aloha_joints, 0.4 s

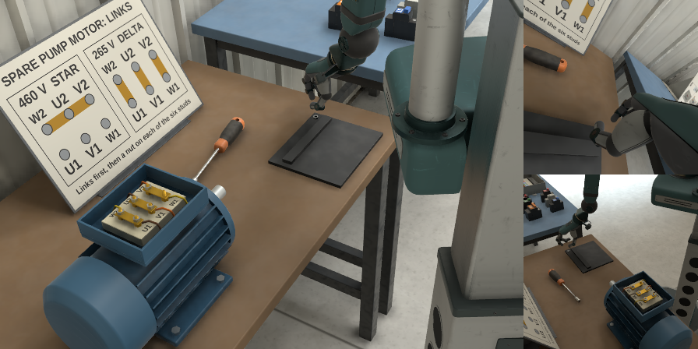R joints -30 67 105 -29 0, 508 277 43, 0 0 -100, 87 50 0, 7, tips 38 41 109, 16 80 117, 6 44 91. Torso joints 774. Base. Camera -720 336 868, 77 5 -64, 1 -100 -6
[-0.524, 1.165, 1.837, -0.506, 0.000, 0.07, 0.038, 0.041, 0.109, 0.016, 0.080, 0.117, 0.006, 0.044, 0.091, 0.774, 0.000, 0.000, 0.000]

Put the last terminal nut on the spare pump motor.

[-0.525, 1.165, 1.837, -0.506, 0.001, 0.28, 0.059, 0.103, 0.072, 0.026, 0.143, 0.098, 0.005, 0.149, 0.107, 0.774, 0.000, 0.000, 0.000]
